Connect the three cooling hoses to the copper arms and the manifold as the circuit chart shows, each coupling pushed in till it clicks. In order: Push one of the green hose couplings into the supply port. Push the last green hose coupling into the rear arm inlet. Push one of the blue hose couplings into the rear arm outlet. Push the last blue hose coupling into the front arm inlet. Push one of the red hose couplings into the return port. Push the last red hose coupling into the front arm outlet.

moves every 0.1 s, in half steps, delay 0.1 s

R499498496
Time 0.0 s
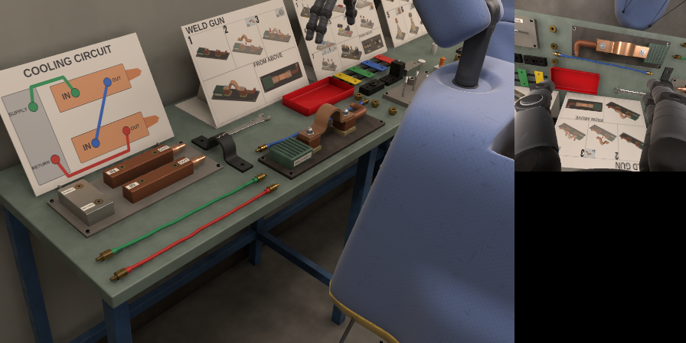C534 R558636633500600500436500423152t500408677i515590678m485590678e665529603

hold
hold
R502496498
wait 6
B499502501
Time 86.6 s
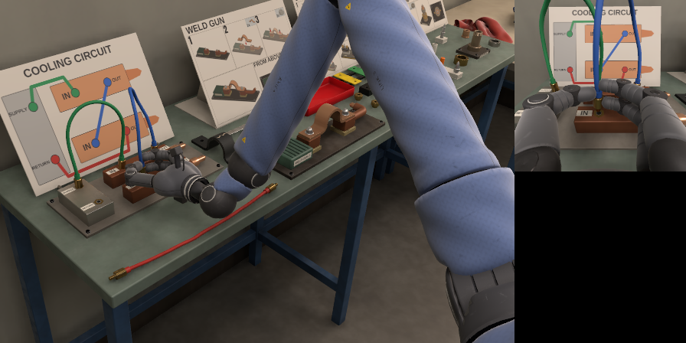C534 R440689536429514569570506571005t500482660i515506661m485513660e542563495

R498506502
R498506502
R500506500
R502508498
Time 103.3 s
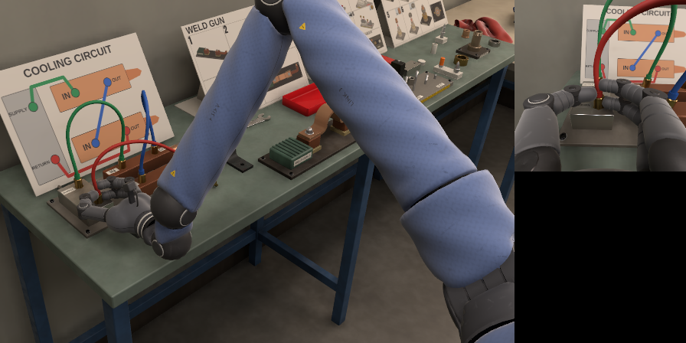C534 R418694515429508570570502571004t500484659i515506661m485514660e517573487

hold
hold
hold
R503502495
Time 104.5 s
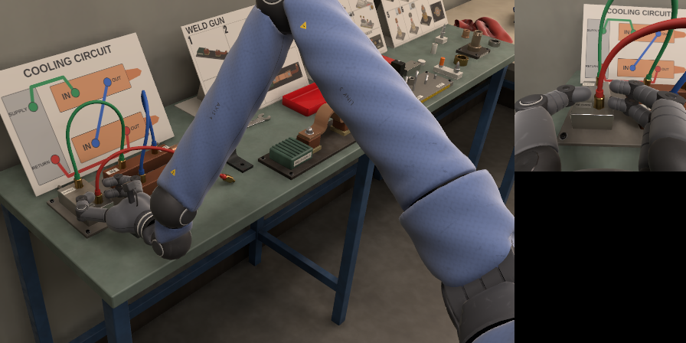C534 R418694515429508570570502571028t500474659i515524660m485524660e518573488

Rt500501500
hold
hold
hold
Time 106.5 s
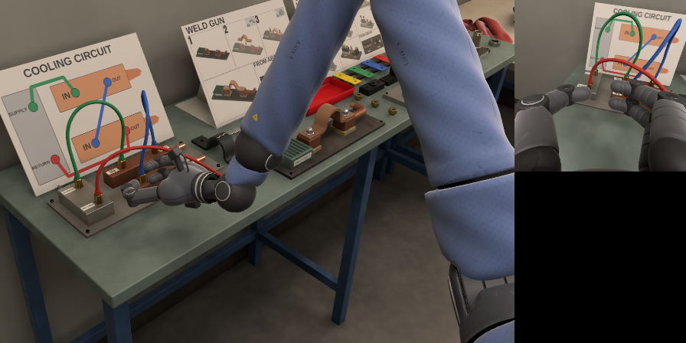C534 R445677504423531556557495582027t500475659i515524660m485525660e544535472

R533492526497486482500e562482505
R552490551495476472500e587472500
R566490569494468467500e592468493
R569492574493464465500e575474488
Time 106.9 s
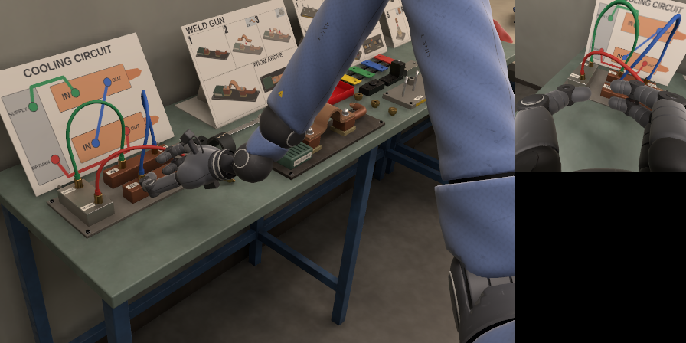C534 R454676512422545544544490589027t500475659i515524660m485524660e558531472

R567492573491464465500e553480488
R567494575491462465500e534492498
R568494581492458467500e518504509
R573494584490456467500e504518522
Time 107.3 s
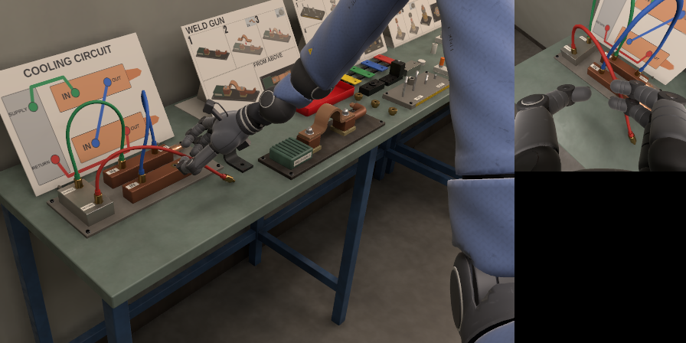C534 R468676528427566519514487598027t500475659i515524660m485524660e571526469

R573494584488454470500e497530537
R573496584489454472500
R575502586487454474500
R572512580487456476500e477574574
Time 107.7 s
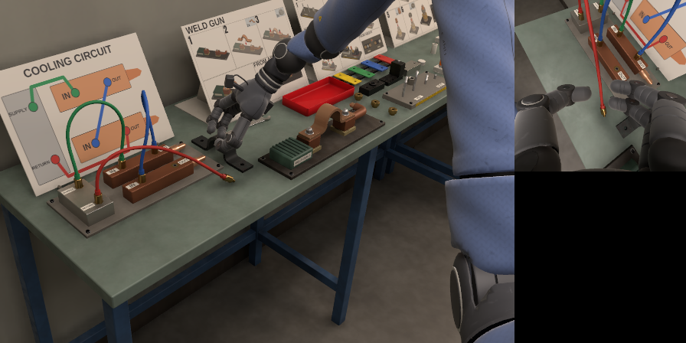C534 R485676546442581490477496597027t500475659i515524660m485524660e572530475

R564532559491470483500e474572566
R549550535497486493500
R536548520500496498500
R525536512
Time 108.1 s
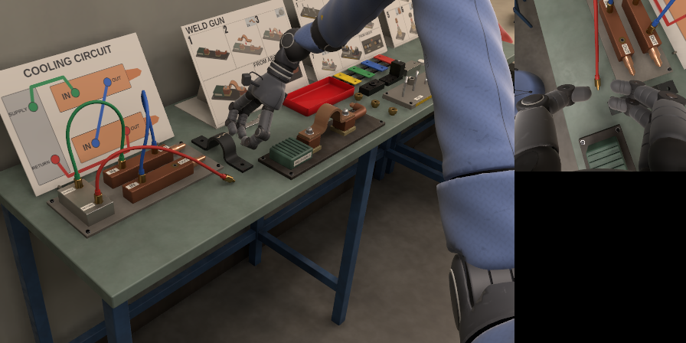C534 R498685557453585475459504591027t500475659i515524660m485524660e569542486

R513518504500500500500
hold
hold
hold
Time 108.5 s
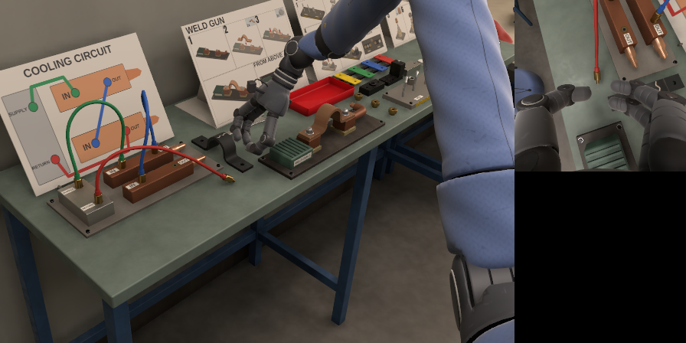C534 R500688559453585475459504591027t500475659i515524660m485524660e569546489

R488510488501500496500
R474524479503498493500
R464532472505498493500
R464532470505498493500
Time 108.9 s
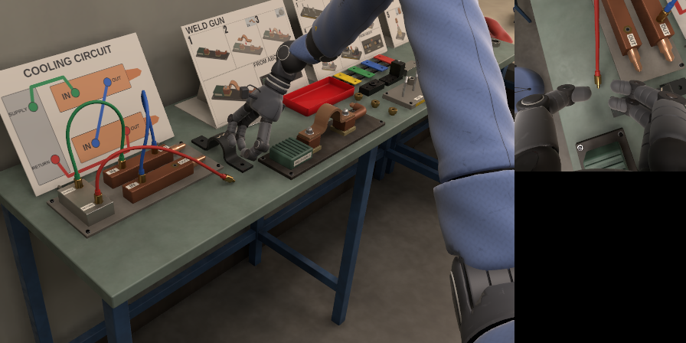C534 R496692556456586475458505591027t500475659i515524660m485524660e565546489

R467534474505498493500
R473536477503498495500
R481534483
R486530488
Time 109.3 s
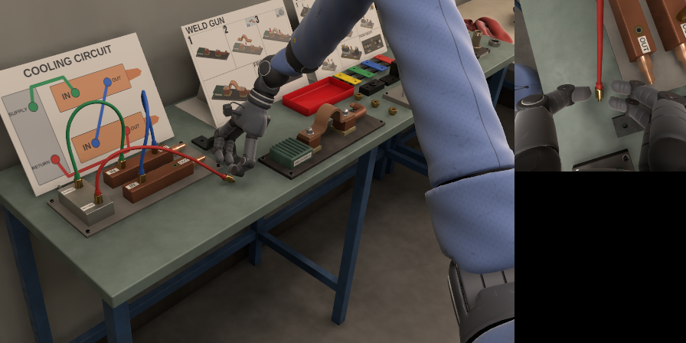C534 R489701551460589477457504590027t500475659i515524660m485524660e554547487

R490524492
R490520492
R495510493
hold
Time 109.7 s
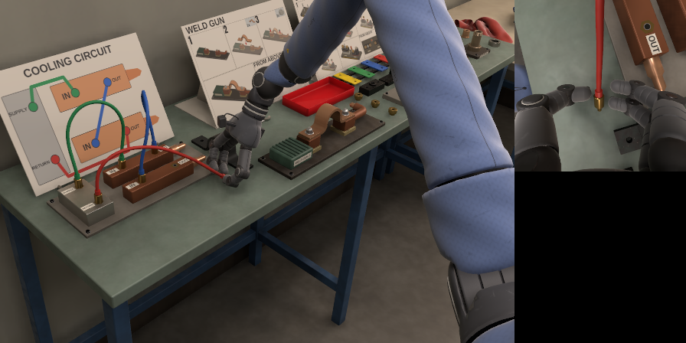C534 R486707549460589477457504590027t500475659i515524660m485524660e551551489

hold
Rt500504500i500496500m500496500
Rt500505500i500495500m500495500
Rm500495500
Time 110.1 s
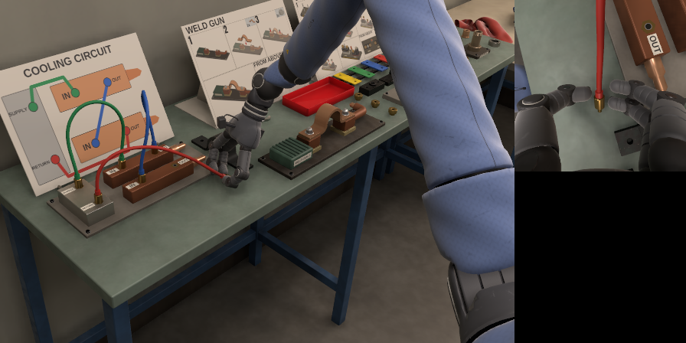C534 R486707549460589477457504590024t500476659i515523660m485523660e551551489

Rt500503500i500495500m500495500
Rt500503500i500495500m500495500
Rt500503500i500495500m500495500
Rt500503500i500495500m500499500
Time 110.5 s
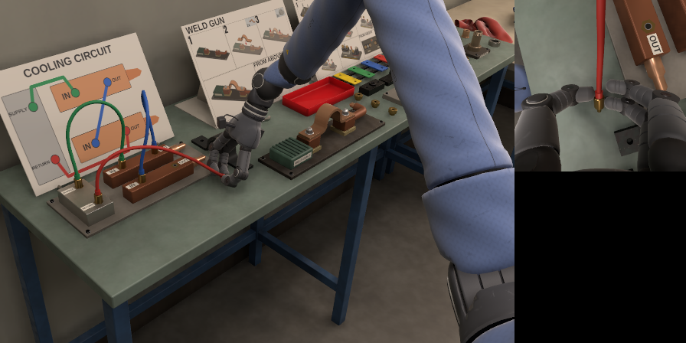C534 R486707549460589477457504590014t500481659i515517660m485517660e551551489

Rt500498500i500495501m500501500
Ri500495500
Ri500495500
Rt500501500i500498500m500499500
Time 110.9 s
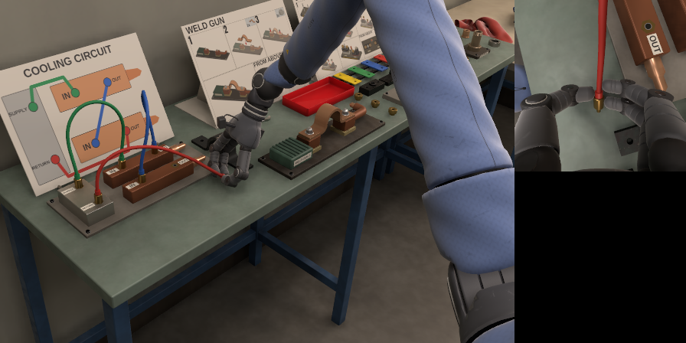C534 R486707549460589477457504590012t500479659i515511660m485518660e551551489

Rt500508496i500496497m500494497
Rt500514493i500492495m500489495
Rt500518490i500488493m500486493
hold
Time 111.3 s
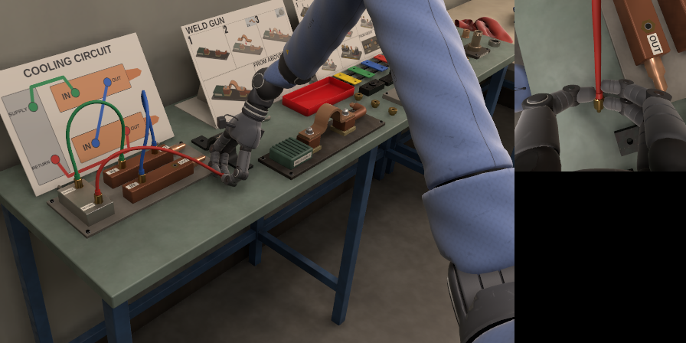C534 R486707549460589477457504590007t500483658i515509659m485515659e551551489

Ri500488494
Rm500486493
hold
hold
R502490498t500516491
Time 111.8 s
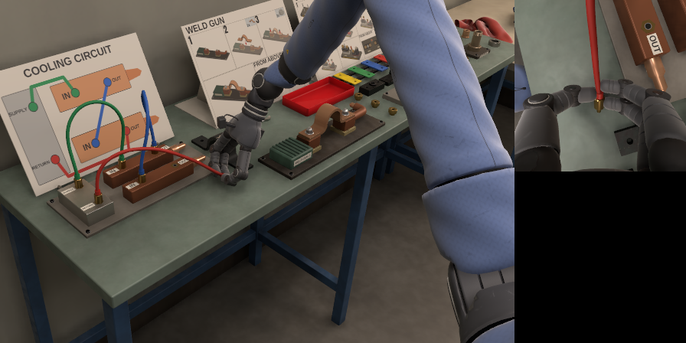C534 R486707549460589477457504590005t500484658i515508659m485515659e551551489

R502480498
R502468498
R499454496502502502500
R487432498503512514500
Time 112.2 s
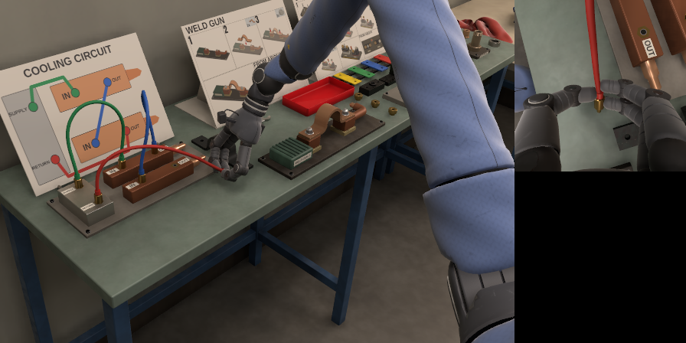C534 R486703550460589477457504590005t500484658i515508659m485516659e552549488

R475418499503524528500e573472496
R467428500502536540500e594486511
R460448502501542551500e605510527
R454464503498544555500e608536545
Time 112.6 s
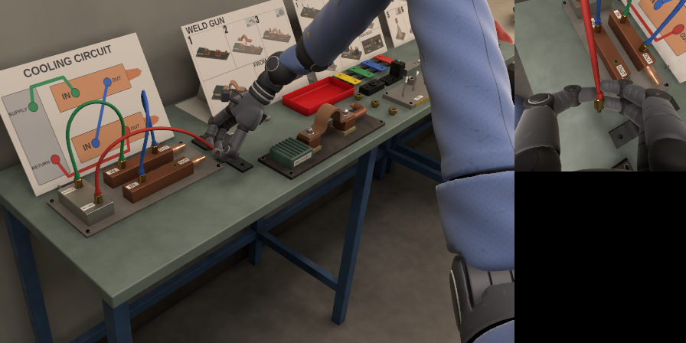C534 R479687550437577490477495597005t500484658i515508659m485516659e566541485

R450472503497542558500e602558556
R447476502495540562500e595582570
R447482500495538562500
R447498502494530554500
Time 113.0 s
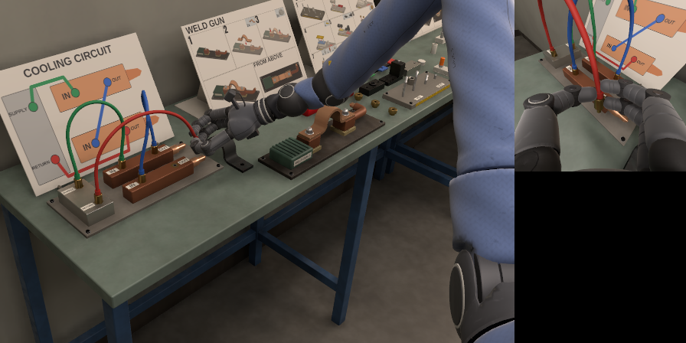C534 R467681552411544511510495599005t500484658i515508659m485516660e587550494

R450514503496522543500
R456524506497514529500
R468528504499508514500
R484516499
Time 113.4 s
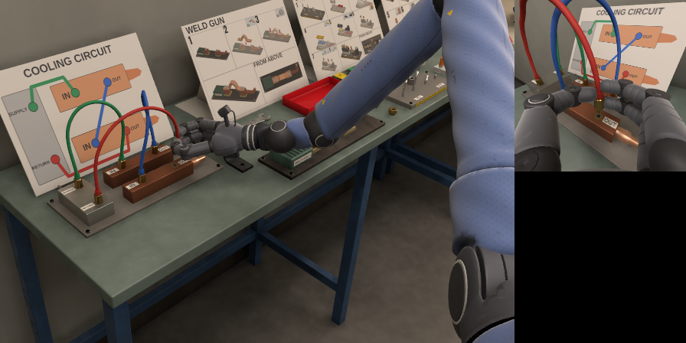C534 R457684554405520523524503597005t500484658i515508659m485516660e596573508

hold
hold
hold
hold
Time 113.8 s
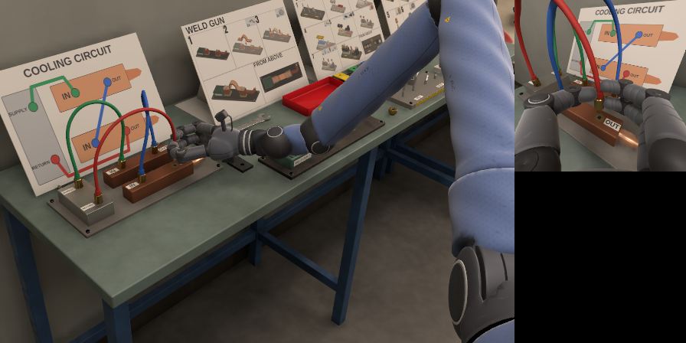C534 R456685554405519524525503597005t500484658i515508659m485516660e596578511

hold
R500498498
hold
R500496498
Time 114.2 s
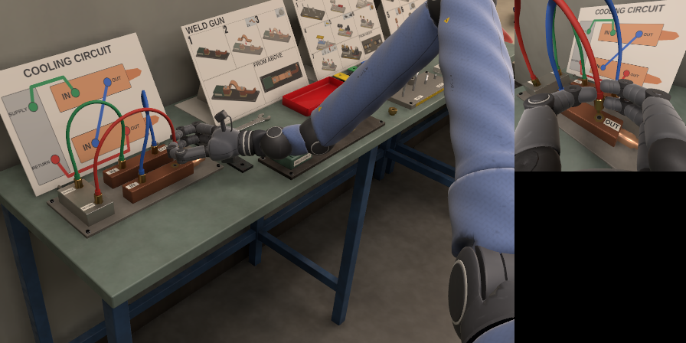C534 R456686554405519524525503597005t500484658i515508659m485516660e596578511

hold
hold
hold
hold
hold
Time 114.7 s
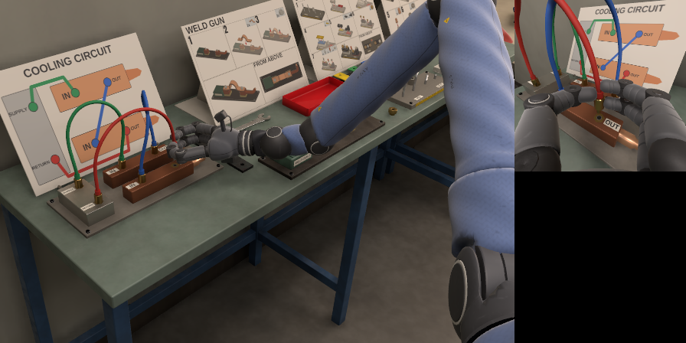C534 R456686554405519524525503597005t500484658i515508659m485516660e596578511

hold
hold
R502504498501500504500
R504512497503500507500
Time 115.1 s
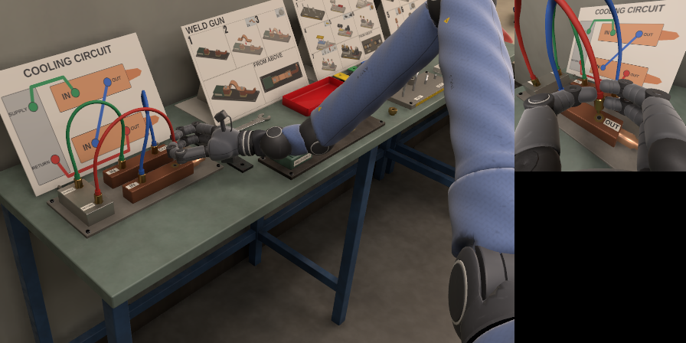C534 R456686554405519524525503597005t500484658i515508659m485516660e596578511

R504518499504500509500
R504514499504500509500
R502510498
R497504496
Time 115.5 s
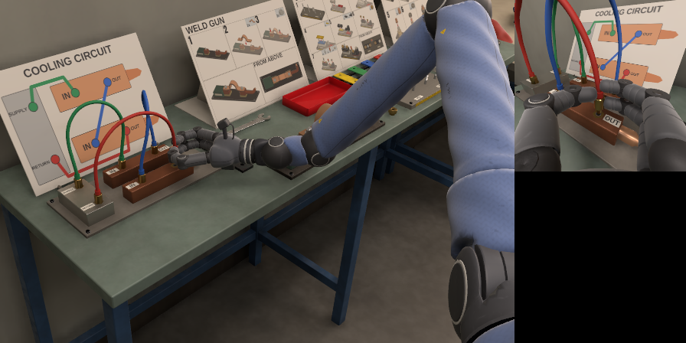C534 R456689554404513524525503597005t500484658i515508659m485516660e597586514

R495504497
R496506499
R500508498
R502508498t500514492m500486494
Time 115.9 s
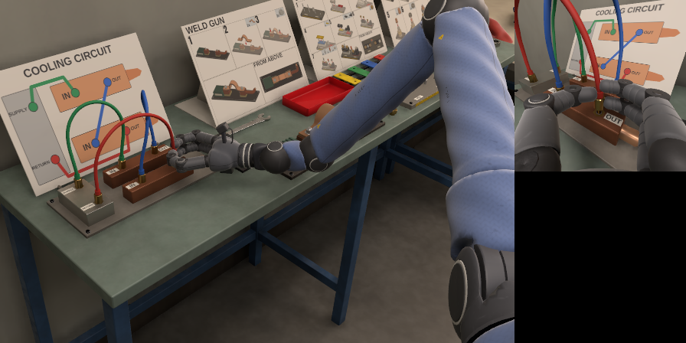C534 R455691554404512524525503597005t500484658i515508659m485516660e597589515

R502506498t500515491m500486493
Ri500488494m500485493
Rt500516490
hold
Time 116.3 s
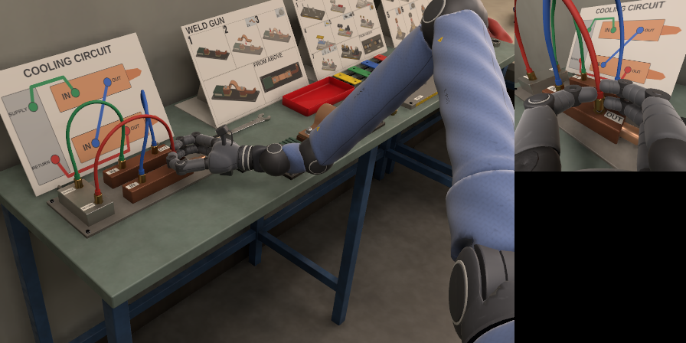C534 R455693554404512524525502597005t500484658i515508659m485516660e597591516

hold
R504504497
R504508497
R502512500
